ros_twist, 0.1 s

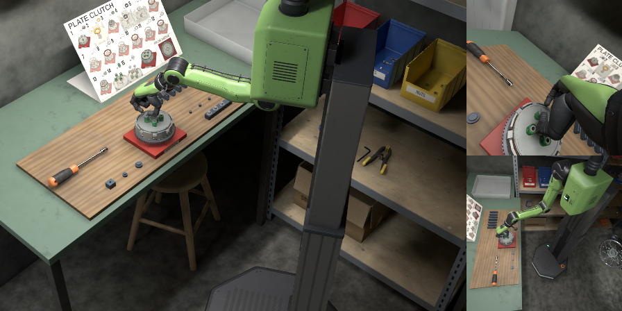R 504 -214 967, 1 5 -100, 97 -25 0, 7, tips 18 31 106, 18 63 108, 6 43 74, -10 40 66. Base. Camera -66 1304 2317, 13 -71 -69, -98 -21 4

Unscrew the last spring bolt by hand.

twist: {linear: {x: -0.003, y: 0.000, z: -0.003}, angular: {x: 0.22, y: -0.09, z: -0.33}}
gripper: {position: 0.007}
thumb: {thumb_x: 0.000, thumb_y: 0.000, thumb_z: 0.000}
index: {index_x: 0.000, index_y: 0.000, index_z: 0.000}
middle: {middle_x: 0.000, middle_y: 0.000, middle_z: 0.000}
ring: {ring_x: 0.000, ring_y: 0.000, ring_z: 0.000}
cmd_vel: {linear: {x: 0.000, y: 0.000}, angular: {z: 0.00}}
